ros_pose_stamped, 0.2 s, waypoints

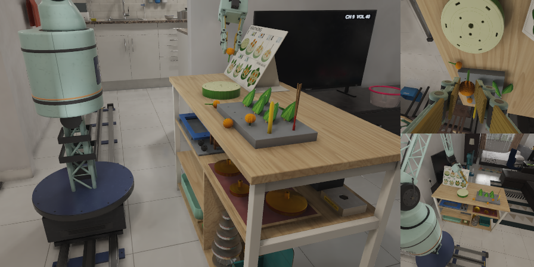R 689 -219 946, -28 -65 -71, 96 -25 -14, 30. Camera 218 -1436 1119, 25 88 -40, 96 -27 0
pose: {position: {x: 0.6891, y: -0.2194, z: 0.9456}, orientation: {x: 0.716, y: 0.585, z: -0.337, w: 0.176}}
gripper: {position: 0.0302}

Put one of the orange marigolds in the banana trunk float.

pose: {position: {x: 0.6868, y: -0.2160, z: 0.8926}, orientation: {x: 0.729, y: 0.570, z: -0.303, w: 0.225}}
gripper: {position: 0.0198}
